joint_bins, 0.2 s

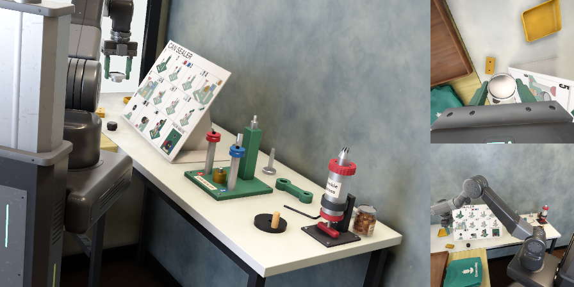R joints -17 57 55 -1 67 163, 705 127 145, 1 -1 -100, 56 -83 1, 59. Torso joints 494. Base. Camera -1194 -546 642, 93 15 -33, 21 -97 14

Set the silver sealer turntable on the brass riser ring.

129 106 161 128 118 132 114 128 128 128 128
